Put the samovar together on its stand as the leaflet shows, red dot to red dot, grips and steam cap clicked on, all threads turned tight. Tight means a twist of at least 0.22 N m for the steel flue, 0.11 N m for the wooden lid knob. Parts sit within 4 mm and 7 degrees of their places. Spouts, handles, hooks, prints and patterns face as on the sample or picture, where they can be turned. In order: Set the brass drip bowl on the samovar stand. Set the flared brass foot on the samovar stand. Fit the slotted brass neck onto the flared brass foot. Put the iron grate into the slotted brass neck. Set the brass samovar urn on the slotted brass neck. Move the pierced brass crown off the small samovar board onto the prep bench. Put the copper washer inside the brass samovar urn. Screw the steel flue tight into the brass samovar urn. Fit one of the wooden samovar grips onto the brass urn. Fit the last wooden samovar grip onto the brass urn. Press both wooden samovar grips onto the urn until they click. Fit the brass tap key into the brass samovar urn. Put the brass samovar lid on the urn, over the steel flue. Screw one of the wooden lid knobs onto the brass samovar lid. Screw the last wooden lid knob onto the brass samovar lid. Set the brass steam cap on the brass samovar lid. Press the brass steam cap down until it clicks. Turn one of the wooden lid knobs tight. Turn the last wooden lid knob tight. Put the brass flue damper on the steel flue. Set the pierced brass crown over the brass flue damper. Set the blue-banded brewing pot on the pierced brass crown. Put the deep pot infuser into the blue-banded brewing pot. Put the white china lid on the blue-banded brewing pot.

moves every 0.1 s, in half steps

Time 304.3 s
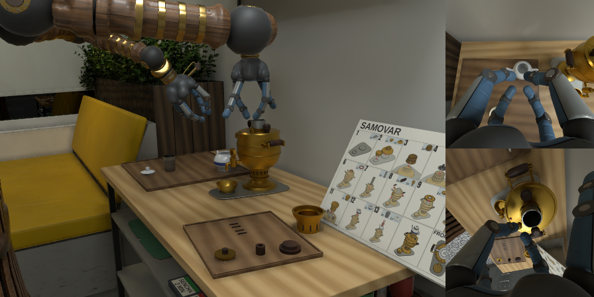C512 R522546588500600495582497443017t500481679i642500661m500518679r360500662e512486486 L480553643558577528580454460030t500525679i524500679m500475679r475500679e356468678

R498486542486444501500t500489500i503500497r497500497
R498492542486442503500i503500497r495500496
R499496539488446503500
R498496535488452503500
R498498533489456505500i503500497e467480567
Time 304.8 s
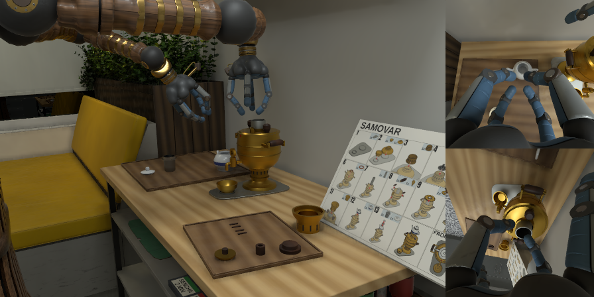C512 R522545599502598483600497492035t500473679i640500663m500527679r354500658e506480506 L480553643558577528580454460030t500525679i524500679m500475679r475500679e356468678

R497502531493464504500i503500497
R498506527494474501500i503500497
R498512519498486500500i503500497
R498514511500496500500
hold
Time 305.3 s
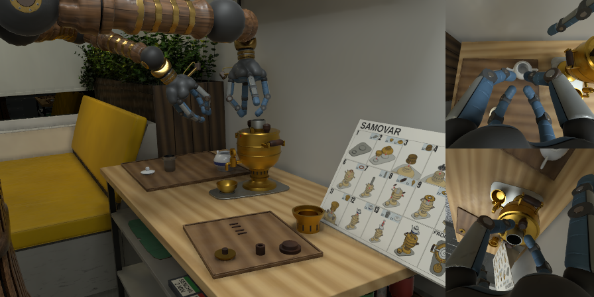C512 R522547606502598479600499509035t500473679i637500665m500527679r354500658e500478517 L479553643558577528580454460030t500525679i524500679m500475679r475500679e356468678

hold
R499498496i506500495
hold
hold
Ri505500496 L505500485501500498500
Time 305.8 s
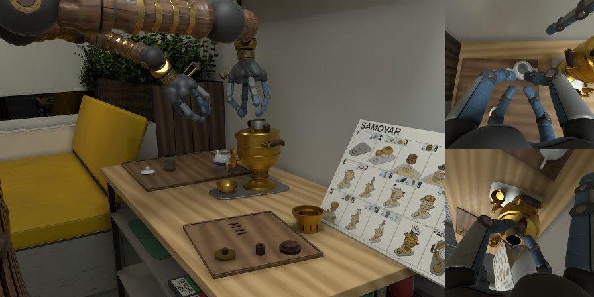C512 R522548606503598479600499509035t500473679i640500663m500527679r354500658e500478517 L480553643558576528580454460030t500525679i524500679m500475679r475500679e356468678

Ri505500496 L511500467503500495500
Ri505500496 L517502449504500493500
Ri504500496 L522506435504500491500
L527508422507500486500e563564489
Ri503500497 L528508411510500483500e576576482
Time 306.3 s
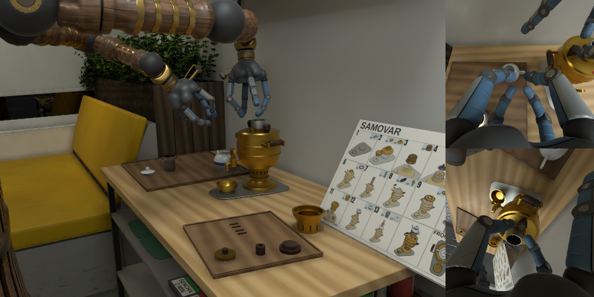C512 R522548606503598479600499509035t500473679i643500660m500527679r354500658e500478517 L485554628564571531576449458030t500525679i524500679m500475679r475500679e368479677

Ri505500496 L529510407510500481500
L533510406511500479500
Ri502500498 L533510404511500479500
L531510404509500479500
L531510406510500481500e589566444
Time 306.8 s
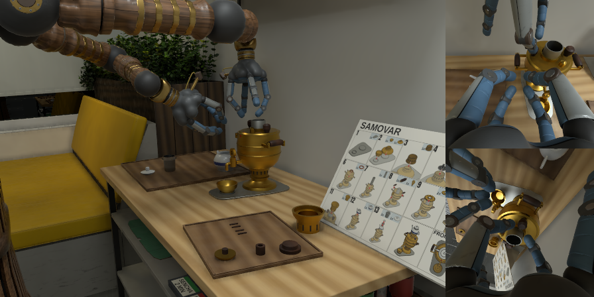C512 R522548606503598479600499509035t500473679i646500657m500527679r354500658e500478517 L494557603576554536565440454030t500525679i524500679m500475679r475500679e393498667

L533510412510500483500e584560439
L536510426507500488500
L538510442504500491500
L539510464
L539508484
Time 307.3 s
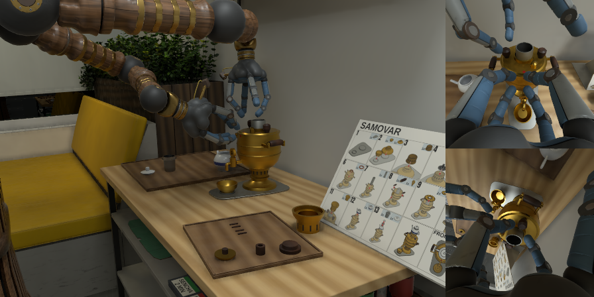C512 R522548606503598479600499509035t500473679i646500657m500527679r354500658e500478517 L506560585581544540559436450030t500525679i524500679m500475679r475500679e411509652

L532506495
L522504497
L510500498
L501498498
hold
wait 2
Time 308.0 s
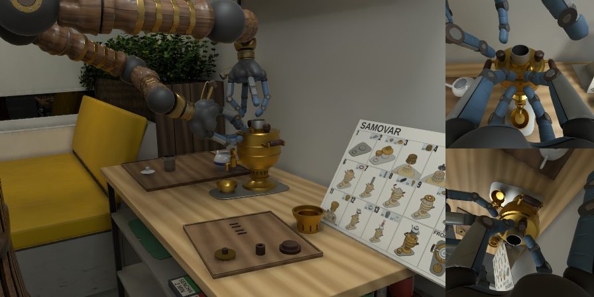C512 R522548606503598479600499509035t500473679i646500657m500527679r354500658e500478517 L510561585581544539559436450030t500525679i524500679m500475679r475500679e414509651

hold
L501498494
hold
hold
hold
R501498496500462502500 L499504496
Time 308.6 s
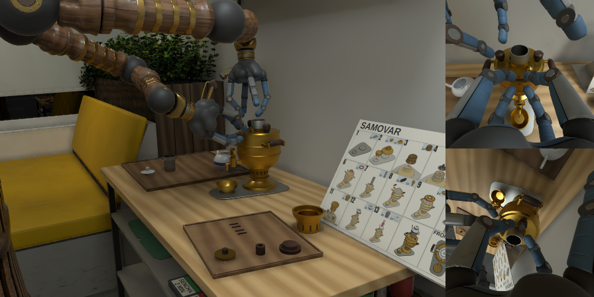C512 R522548606503598479600499509035t500473679i646500657m500527679r354500658e500478517 L511560585581544539559436450030t500525679i524500679m500475679r475500679e414509650

R503498497500426502500e506494490 L499510496
R501498496500414500500 L499510496
R497498495500414500500e513494478 L500506498
R494498493498414500500 L500506498
R497500495500420500500e516492472 L500506498
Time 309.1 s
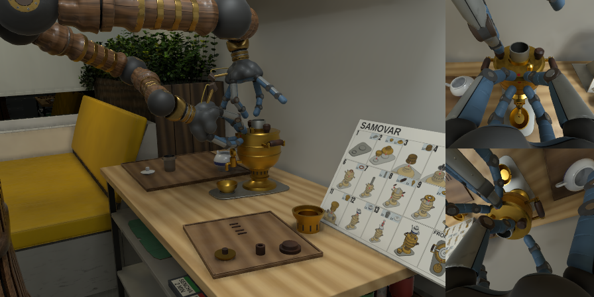C512 R523548605516598486564500577035t500473679i646500657m500527679r354500658e504476511 L510563584581544539559436450030t500525679i525501679m500475679r475500679e414510650

R499512496500450502500 L500506498
R501526496 Li498497499
R500530498500500500500 L502502500500500500500
R498524500t500503500m500497500 L502502500
R498514499t500505500m500495500 Li497497499
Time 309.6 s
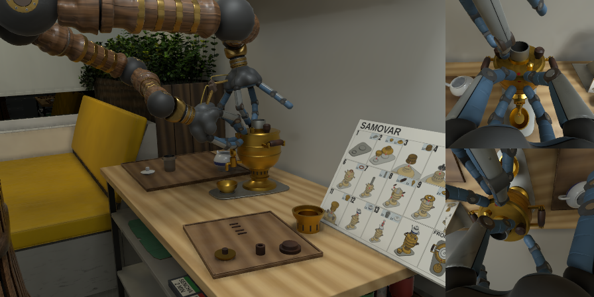C512 R523554606519598490545501589034t500473679i646500657m500527679r354500658e505478508 L510563584581543540559436450030t500525679i526502679m500475679r475500679e414510649

R499506496t500505500m500495500 Li497496499
Rt500505500m500494500
Rt500503499m500496498
Rt500510494i495500504m500485491r504500503
Rt500517489i493500506m500473483r507500506
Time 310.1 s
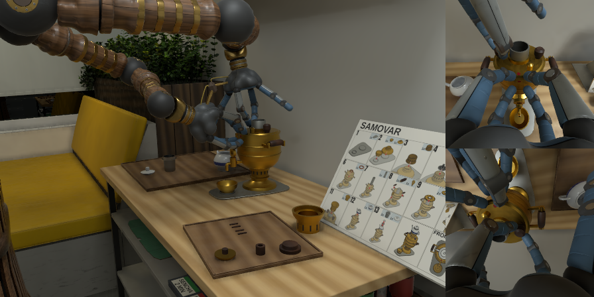C512 R523555605519598490545500589021t500481678i645500658m500521678r355500659e505479508 L510563584581543540559436450030t500525679i525500679m500475679r475500679e414510649

Rt500521486i492500506m500467477r508500506 Li497497500
Rt500522486i492500506m500466476r508500506
Ri492500506m500466476r508500506
Rt500522486i492500505r508500505
Ri492500505r508500505
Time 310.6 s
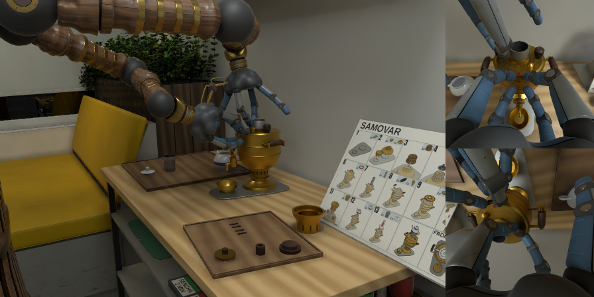C512 R523555605519598490545500589018t500482677i632500668m500520677r368500668e505479508 L510563584581543540559436450030t500525679i524500679m500475679r475500679e414510649

Ri492500505r508500505
R498496499i492500505r508500505
Ri491500505r509500505
Ri492500504r508500504 Li498497499
hold
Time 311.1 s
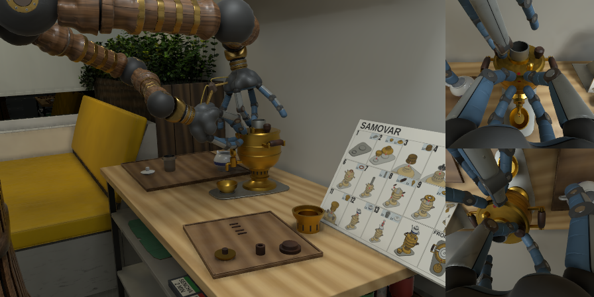C512 R523555605519598490545500589018t500482677i620500675m500520677r380500675e505479508 L510563584581543540559436450030t500525679i525500679m500475679r475500679e414510649

R498496499i496500502m500466476r504500502
hold
R498498499
R498502499
R498504499500506500500
R498502499500520500500
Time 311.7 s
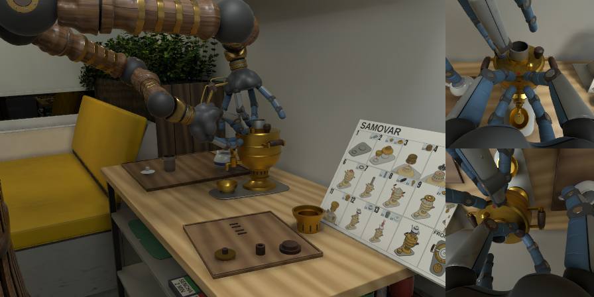C512 R523555606519598490547500588018t500482677i616500677m500520677r384500677e504480508 L510563584581543540559436450030t500525679i525499679m500475679r475500679e414510649

R500502498500528500500
R500502498500530500500
R500502498500532500500e490502517 Li498498500
R498502499500532500500
R498502499500532500500m496466477
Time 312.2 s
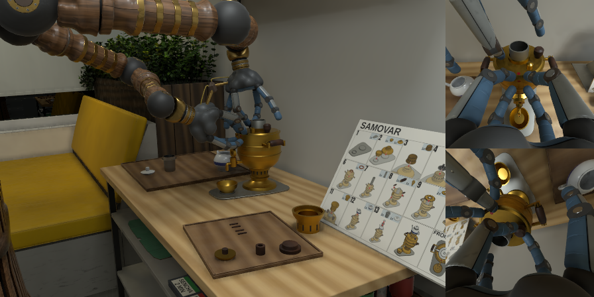C512 R523555606515598485570500572018t500482677i616500677m504519677r384500677e503480512 L510563584581543540559436450030t500525679i525499679m500475679r475500679e414510649

R498502499500532500500
R500502498500524500500m493467477 Li498499499
hold
hold
hold
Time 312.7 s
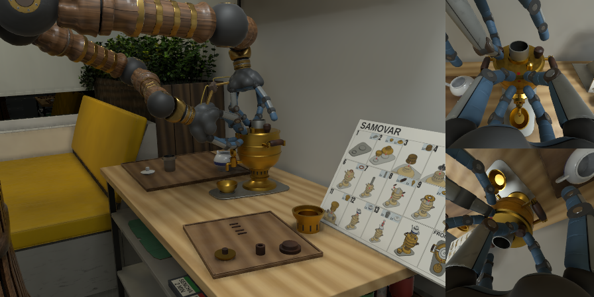C512 R523555606513598483580500559018t500482677i616500677m504519677r384500677e501481514 L510563584581543540559436450030t500525679i525499679m500475679r475500679e414510649

Rt501522485m491467477
hold
hold
R497502497500510502500t501522486 Li498500499
R497502497500518502500t501522486m491467477
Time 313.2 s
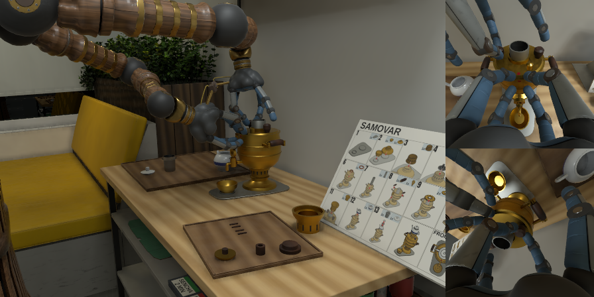C512 R523555606511598482583500556018t500482677i616500677m503519677r384500677e501481514 L510563584581543540559436450030t500525679i525499679m500475679r475500679e414510650

R497502497500514500500t502522486
Rt501522486
Rt501522486m490467477
Rt502522485
Rt502522485 Li497500500
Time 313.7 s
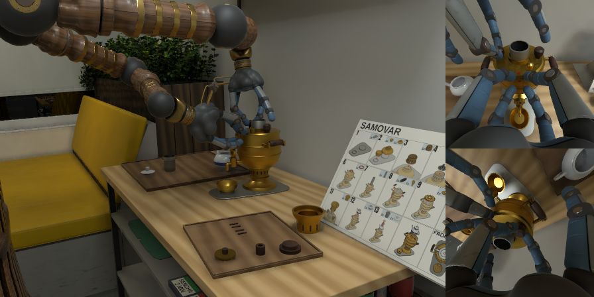C512 R523555606511598482585500553018t500482677i616500677m502519677r384500677e501481515 L510563584581543540559436450030t500525679i525500679m500475679r475500679e414510650

Rt502522486
Rt502522486
Rt502522486
Rt502522486
R497502497500512500500t502522486m491467477
R497502497500522500500t502522486
R497502497500526502500t502522486e492498510
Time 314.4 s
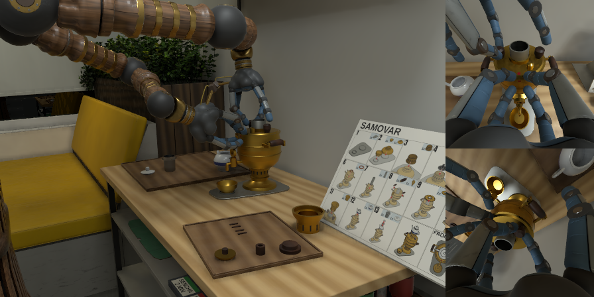C512 R523555606509598481590500544018t500482677i616500677m501519677r384500677e500482516 L510563584581543540559436450030t500525679i524500679m500475679r475500679e414510649

R497502497500524502500t502522486
R499502496500516500500t503522485m491467477 Li499500500
Rt502522485
Rt502521486
Rt502521486m496467477 Li501498500
Rt502520487m497467477
Rt502520487
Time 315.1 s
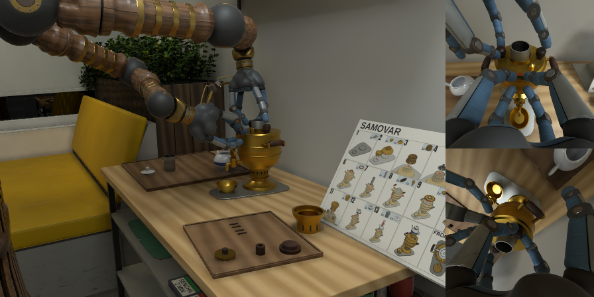C512 R523555606507598481593500536016t500483676i616500677m497519677r384500677e500481517 L510563584581543540558436450030t500525679i523501678m500475679r475500679e414510649

Rt502521486m498467477 Li502498501
Rt502521486
Rt502520486
R499500494500500500500t502520487
R498500492500488500500t502520487 Li503497501
R498498492500474500500t501517490m498473483 Li503497502
R498496492500480500500t501506496m500489494
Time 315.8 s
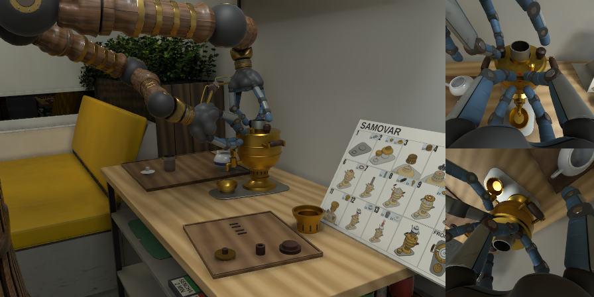C512 R523555606510598482588500547016t500483676i616500677m495519677r384500677e501481515 L510563584581543539558436450030t500525679i524500678m500475679r475500679e414510650

Rt500499500m502500500
R499496494t500498500m502501500
Rt500498500m502501499
Rt500498500m500500499 Li502497501
R499498496498496500500t500498500
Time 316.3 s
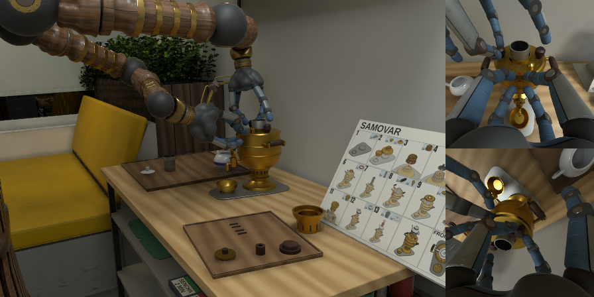C512 R523555606510598482588500548024t500480676i616500677m498524678r384500677e501481515 L510563584581543540559436450030t500525679i526499679m500475679r475500679e414510649

R500498492498470500500m499499499
R501496487500440500500
R501496487500424502500m499498498e519490467 Li500499500
R500496492500426502500t500497503i529500482m502501500r472500482e516488472
R499498496500454500500t500500503i530500480r470500480
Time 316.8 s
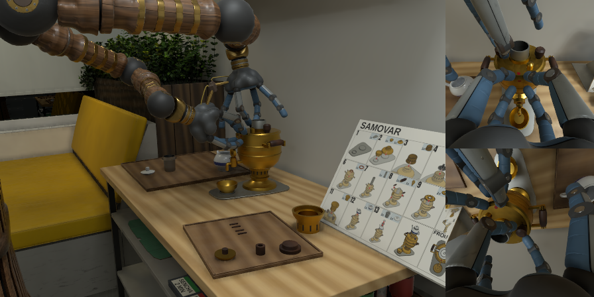C512 R524554604518598489548501588028t500477678i631500669m498525678r370500669e505479508 L510563584581543540559436450030t500525679i526499679m500475679r475500679e414510650

R498500499500484500500m503502501 Li499499500
R498500499t500502500
Rt500506497i501500500m501491497r499500499
Rt500514492i496500504m500478489r504500504 Li498500500
Rt500521486i492500506m500467479r507500506
